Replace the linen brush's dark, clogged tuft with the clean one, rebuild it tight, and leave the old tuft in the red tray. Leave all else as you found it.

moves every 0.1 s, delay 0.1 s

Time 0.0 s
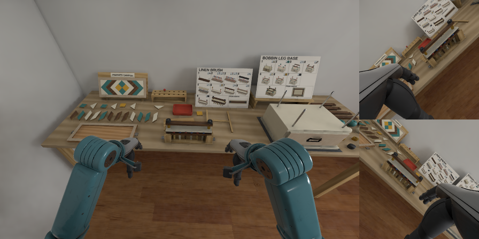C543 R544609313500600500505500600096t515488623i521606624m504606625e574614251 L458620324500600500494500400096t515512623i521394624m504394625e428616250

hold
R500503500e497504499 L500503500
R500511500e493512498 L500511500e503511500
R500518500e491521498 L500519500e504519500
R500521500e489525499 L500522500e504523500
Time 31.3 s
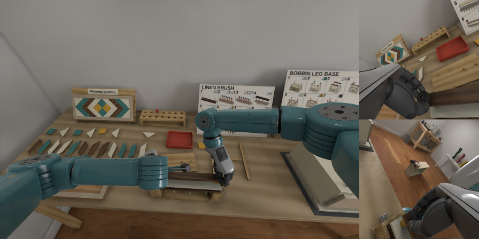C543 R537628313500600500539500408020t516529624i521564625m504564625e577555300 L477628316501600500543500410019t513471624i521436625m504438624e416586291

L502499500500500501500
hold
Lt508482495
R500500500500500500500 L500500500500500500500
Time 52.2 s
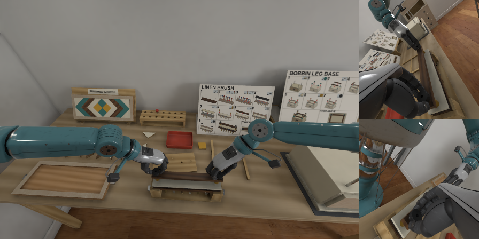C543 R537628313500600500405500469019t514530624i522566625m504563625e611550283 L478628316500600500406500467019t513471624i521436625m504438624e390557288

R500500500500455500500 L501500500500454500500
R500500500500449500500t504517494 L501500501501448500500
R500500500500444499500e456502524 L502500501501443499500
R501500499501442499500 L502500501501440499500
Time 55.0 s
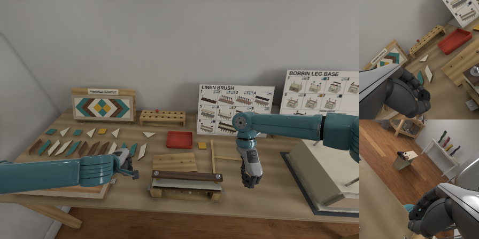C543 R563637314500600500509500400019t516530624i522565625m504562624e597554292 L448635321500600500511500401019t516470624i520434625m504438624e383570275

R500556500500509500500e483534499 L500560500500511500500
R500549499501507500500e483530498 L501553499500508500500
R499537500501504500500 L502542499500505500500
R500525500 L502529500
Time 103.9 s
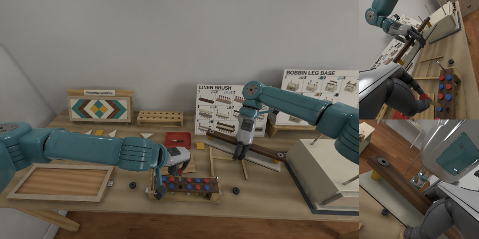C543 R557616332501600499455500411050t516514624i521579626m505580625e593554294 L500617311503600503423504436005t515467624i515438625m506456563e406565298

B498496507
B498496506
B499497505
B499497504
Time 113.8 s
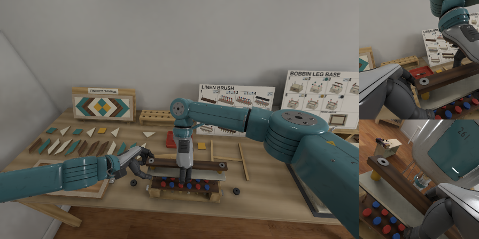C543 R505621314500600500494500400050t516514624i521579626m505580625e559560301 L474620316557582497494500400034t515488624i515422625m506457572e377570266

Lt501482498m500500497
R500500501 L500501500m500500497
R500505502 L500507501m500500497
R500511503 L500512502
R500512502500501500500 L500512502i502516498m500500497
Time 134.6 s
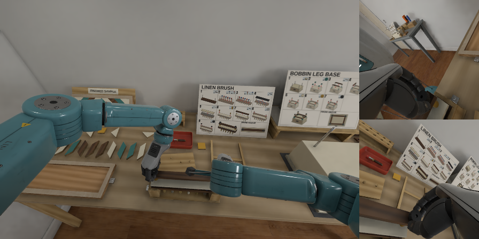C543 R535628313501600500545500589020t516528624i521565626m504562625e595587278 L476628316500600500542500591021t515472624i522435625m504437625e433555308

R499499500500465500500t499498500i500501500m500502500e532477492 L500499499500465500500t500501500i500498500m500498500
R500498500500451500500t499498500i500501500m500503500 L500499500500450500500t500501500i500497500m500497500
R500498499499443500500t500496500i500503500m500504500 L499499500500443500500t501502500i500497500m500497500e456501489
R500499499499442501500m500503500 L499499500500442499500
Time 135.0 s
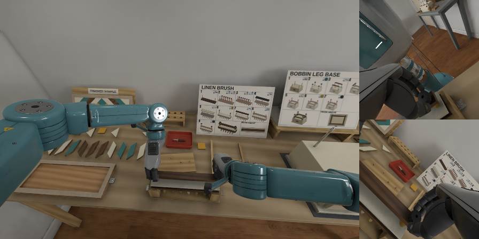C543 R535628313501600500490500599026t515526624i521567626m504566625e607578275 L476628316500600500486500599026t515474625i522432625m504434625e424557306

R501499500500445501500t500499500 L499499500500445499500i500501500
R501499500500449501500e516466498 L499500500500449499500e457496480
R500499501500455501500i500501500m500501500e506460510 L500500501500454499500t500501500i500501500m500498500
R500499502499461502500e498457518 L500499501500461499500i500499501
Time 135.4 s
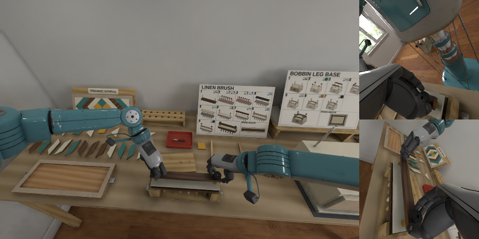C543 R535627312501600500422501563030t515524624i521570626m504568625e619564270 L476627316499600500421499561028t515475624i522432625m504433625e405556299

R501499502499466501500e491465520 L500500500500465499500m500498501
R502500502500468500500i500500499m500501500 L500500500500467500500
R501500501500470500500 L500500500500469500500e486485492
R500500501500471500500e490501511 L500500500501471500500
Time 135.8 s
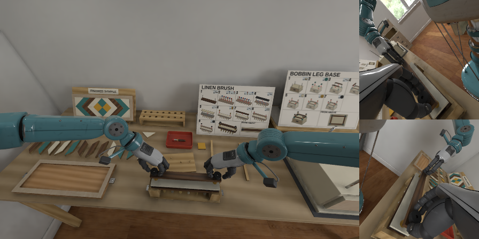C543 R535627312500600500402500518031t515524624i521570625m504569625e617551277 L476627316499600500401499514031t515476624i522431626m504430625e395552293

R500499501500471500500 L499500500501472500500e496482498
R499499500500471500500 L499500500500472499500
R499500499500471500500 L500500499499471499500
R500501500500470500500 L501500499500470499500
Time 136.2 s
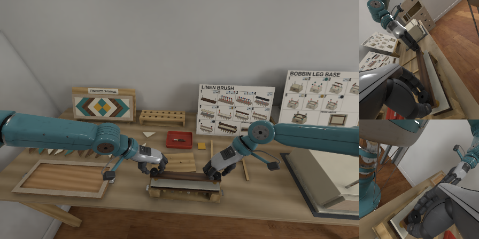C543 R535627313500600500403500476031t515524624i521570625m504570625e612553282 L476627316500600500404500473031t515476624i522431626m504430625e392546292

R500501500500469500500 L500500501501468500500
R500500500500465500500e474503519 L500500501500464500500
R500500500500455499500 L500500501500455499500
R500500501500446499500e457500526 L501499501501446499500e520532508
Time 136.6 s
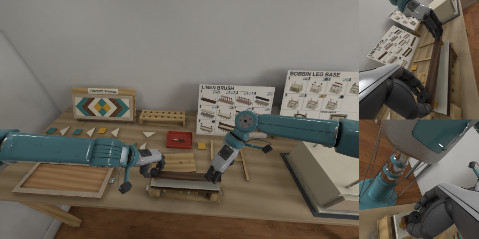C543 R535627313500600500434500425031t515524624i521570625m504570625e599556291 L476628316500600499436499424031t515476624i522431626m504430625e390560288

R499502500500442500500 L500500502501441500500
R500502501500442500500e455497519 L501501501501441500500
R501502500501442499500 L501502500501441500500
R500501500501448499500 L500502499501448501500e548528512
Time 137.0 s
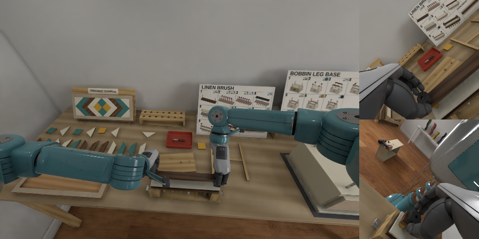C543 R535628313499600499502499400031t515524624i521570625m504570625e585556297 L476628316501600500505500400031t515476624i522431626m504430625e401570292

R500502500500470499500 L500502498500470501500
R500501501501490499500 L501501499500490501500
hold
hold
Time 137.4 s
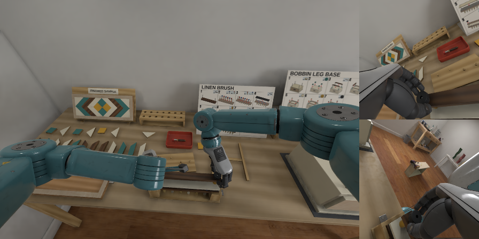C543 R535628313500600500539500408031t515524624i521570625m504570625e577555300 L476628316501600501542500409031t515476624i522431626m504430625e413577295

L500500500
Rm500499500 Lt500498500i500503500m500502500
R500500500500502500500t500504500i500496500m500495500 L500500500500502500500t500494500i500507500m500505500
R500500500500504500500 L500500500500504500500m500505500
R500500500500508500500t500504500i500496500m500495500 L500500500500508500500t500495500m500506500
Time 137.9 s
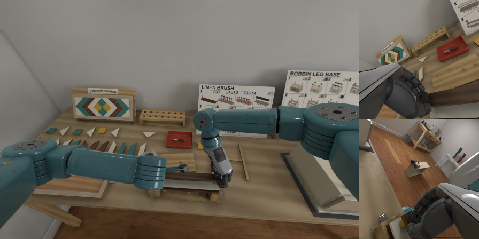C543 R535628313500600500538500407029t515525624i521569625m504568625e577555300 L476628316500600500541500409026t515474625i522434626m504432626e414577295

R501500500500513500500t500499500i500496500m500496500 L500500500500513500500t500496499i499505499m500501500
R501500500500528500500i500496500e515501496 L500500501500528500500t500490497i499508497m500502498
R500501500500546500500t501504499i500499499m500499499 L500501501499546501500t500487496i499510497m500502498
R500500500500556500500t502513498i500496499m500498499e539503486 L499501500500556501500t501485496i500510497m500503499e453468485
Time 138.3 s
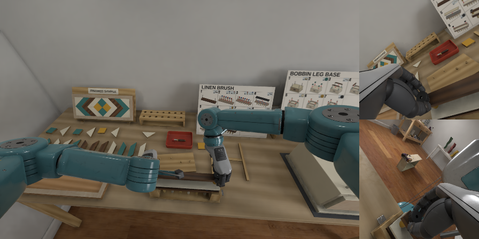C543 R535628313500600500515500401023t514525624i521565625m504563625e580556299 L476628316500600500519500402021t516472625i521436626m504436625e408574295

R500500500500559501500t502519495i499492497m500495498 L499500500500559500500t501484495i500511497m500503499
R500500500500556501500t502519495i499491498e545499477 L499500500499557500500t501482495i499512496m501504499
R500500499500552501500i499490497m500493498 L499501500499553500500
R500500499499547501500 L499501500499547499500e493465502
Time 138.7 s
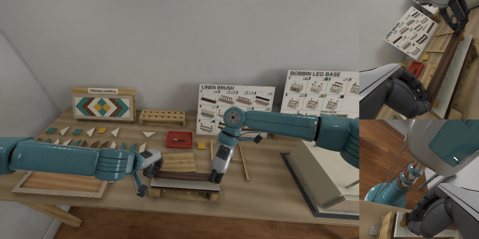C543 R535628313501600501437501422020t514528624i521564625m504563625e598556292 L476628316499600500440499420020t516471624i522437626m504436625e391560289

R500500500499537501500t503518495 L499500501499537499500
R500500500500529501500 L500500501500529500500m500504498
R500500499500525500500e516492488 L500501501500526500500
R500500499500525500500 L499500501500525500500
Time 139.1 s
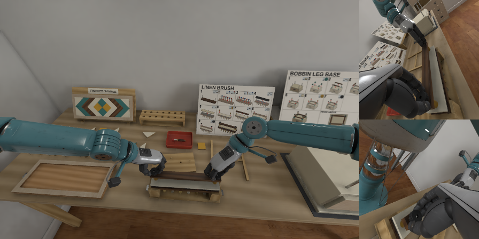C543 R535628313500600500405500468020t515529624i521564625m504563625e609555283 L476628315500600500406500465020t515471624i521437626m504436625e391547291

R500500500500526500500e511486492 L500500502500525500500e507502505
R500500500500526500500 L500500502500526500500e502524500
R500500499500527500500 L500500501499528500500e502529499
R500500499500527500500 L501500501499528500500
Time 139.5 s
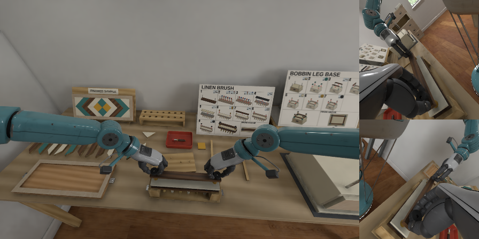C543 R535628313500600500400500506020t515529624i521565625m504563625e614550280 L476628316500600500400500502020t516471624i521437626m504436624e394547293

R500501499500528500500 L501500501500528500500
R500501499500529500500 L501500501500529500500
R500500499500530500500 L501500500500530500500
R500500499500530500500 L501500500500531500500
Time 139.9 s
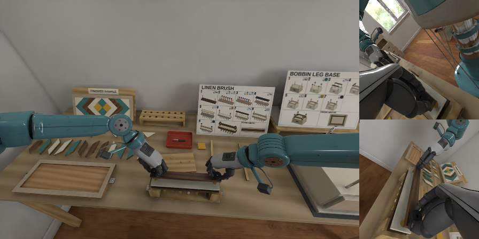C543 R535628313500600500411500545020t514529624i520565625m503563626e617549277 L476628316500600500409500542020t516471624i521437626m504436624e399554296

R500501499500536500500e500525494 L502500500500536500500t499483494m500503499e530503516
R500501500500547500500 L502500500500547501500
R500501500500556500500 L502500500500556501500
R500500500501560500500e467535521 L502500500499559501500e551499517
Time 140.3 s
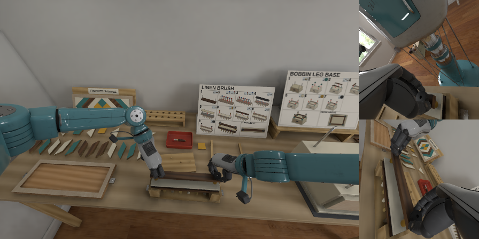C543 R535628313500600499447501585020t514529624i520565625m503563626e617560275 L476628316500600500445500583020t516471624i521437626m504436624e411556302

R500500500501561499500 L502500500500560501500
R500500500500560499500 L502499500500560501500e544494509
R500500499500549499500 L502499499500549501500
R500500499500526499500 L502499499500526501500
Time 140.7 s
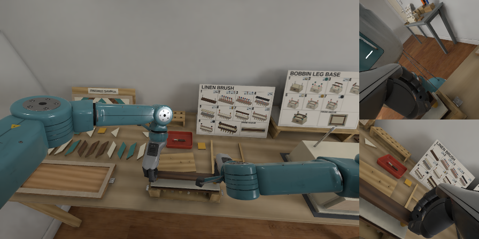C543 R535628313499600500531501595020t515529624i521565625m503563626e601574283 L476628316501600500528500596020t516471624i521437625m504436624e430555307

R500500499500508499500
hold
hold
R500500500500496499500t501509497i500494498m501496498 L502499499500497500500t499491498i500507498m500502500
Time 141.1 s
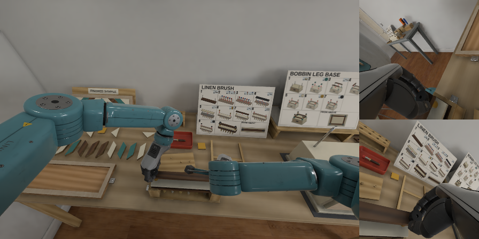C543 R535628313499600500552500585020t515529624i521565625m503563626e595578285 L476628316500600500549500587020t516471624i521436626m504436625e434554308

R500500500500492499500t500501500i500499500m500499500 L502499499500492500500t500499500i500501500m500501500
R500499500500487500500t500499500i500501500m500501500 L502499499500487500500t500501500i500499500m500499500
R500499500499481500500t499499500i500502500m500502500e517486497 L501498500500480500500t500501500i499498500m500498500
R500498500499465500500t500498500i500502500m500502500 L501498500500465500500t500501500i499498500m500498500e479501497
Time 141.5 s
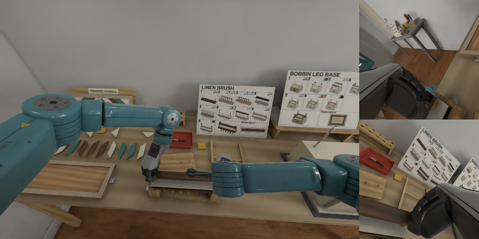C543 R535628313500600500542499591022t515527624i521566625m503564626e597577284 L476628316500600500540500592022t516473624i522435626m504435625e432555308

R500498500500450500500t500498500i500502500m500503500 L500498500500450500500t500502500i500498500m500497500
R501499499500443501500t500497500i500503500m500503500 L500499499500443500500t500503500i500498500e456502489
R501499499499442501500i500501500 L500500499500442500500t500502500
R501499499500446501500m500503500e524467486 L500500500500446500500i500498500m500499500e454498482
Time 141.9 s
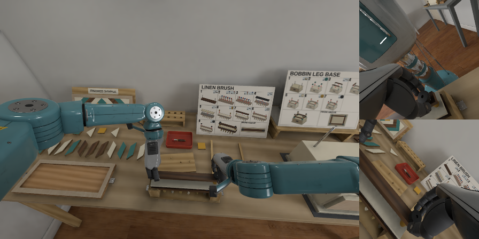C543 R535628313501600500479500598028t515525624i521569625m504567626e611566278 L476628316500600500476500597028t516475624i521432626m504432625e419556305

R500500500500450501500 L499500500500450499500i500499499m500499500
R500500501499457501500 L499500500500457499500
R500499502500467501500e495469511 L500499500500467499500t500501500e475494486
R500499501500473501500 L500500500500473499500
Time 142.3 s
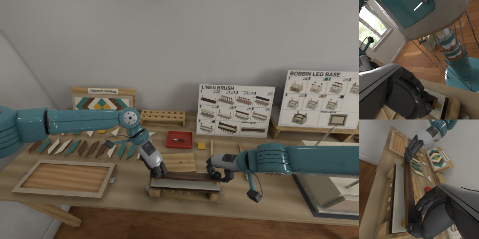C543 R535628312501600500419501558030t515524624i521569625m504570626e618552276 L476627316499600500417500556030t516475624i521431625m504431625e402555298

R501499501500475500500 L500500500500475499500
R501500502500475500500e493493508 L499501500500475500500e486491492
R500500501500475500500e498514502 L499500500500474500500e490483495
R500500499499474500500e499526499 L500500500500474500500
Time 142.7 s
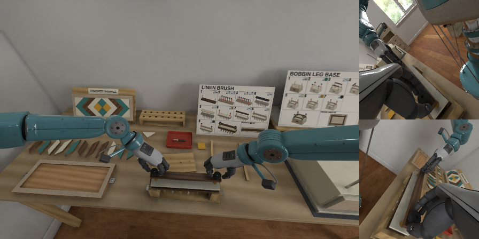C543 R535627313500600500402500519030t515524624i521569625m504570626e614546280 L476628316500600500401500515031t515476624i521430625m504431625e394549293

R501500499500474500500e497527500 L501500500500474500500
R500500500500474500500 L500500500500474500500e497483499
R499500500500473500500 L500500499500474500500
R499500500500471500500 L500499499500472499500
